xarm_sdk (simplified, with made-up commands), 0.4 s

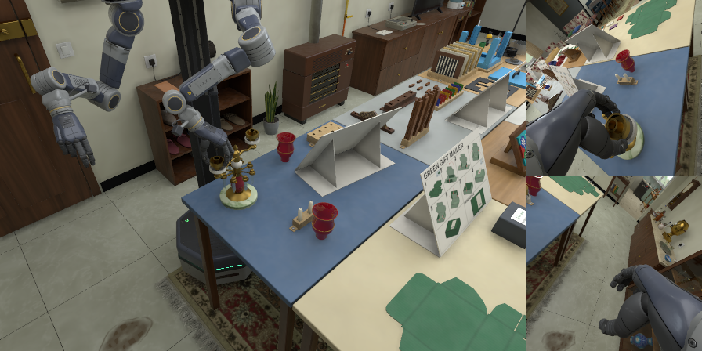R 435 -388 307, 1 1 -100, 93 38 1, 60, tips 15 9 124, 24 84 125, 6 84 125, -10 40 66, -21 39 59. L 454 8 243, 0 0 -100, -25 -97 0, 44, tips 15 -16 125, 24 -75 126, 7 -75 126, -10 -40 66, -22 -39 59. Base. Camera 1386 -26 917, -76 16 -63, 20 98 0
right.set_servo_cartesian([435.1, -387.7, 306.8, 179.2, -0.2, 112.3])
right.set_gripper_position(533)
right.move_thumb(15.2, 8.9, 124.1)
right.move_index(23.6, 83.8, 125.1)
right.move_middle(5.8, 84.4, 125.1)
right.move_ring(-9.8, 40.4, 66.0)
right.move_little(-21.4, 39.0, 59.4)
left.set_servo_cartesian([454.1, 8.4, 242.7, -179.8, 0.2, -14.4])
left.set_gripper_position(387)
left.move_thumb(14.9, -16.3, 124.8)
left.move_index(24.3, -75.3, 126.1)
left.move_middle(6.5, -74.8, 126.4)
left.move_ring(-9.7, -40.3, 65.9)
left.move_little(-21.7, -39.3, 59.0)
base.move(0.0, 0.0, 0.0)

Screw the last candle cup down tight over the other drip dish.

right.set_servo_cartesian([435.0, -387.4, 306.9, 179.3, -0.2, 112.2])
right.set_gripper_position(534)
right.move_thumb(14.7, 8.6, 124.1)
right.move_index(23.1, 83.8, 125.1)
right.move_middle(5.7, 85.0, 125.1)
right.move_ring(-9.9, 40.6, 65.5)
right.move_little(-20.7, 39.1, 58.8)
left.set_servo_cartesian([455.5, 9.2, 242.6, -179.9, 0.0, -53.0])
left.set_gripper_position(244)
left.move_thumb(16.2, -31.2, 122.2)
left.move_index(23.0, -67.6, 124.8)
left.move_middle(6.4, -67.5, 123.9)
left.move_ring(-9.7, -40.3, 62.9)
left.move_little(-20.7, -39.3, 56.0)
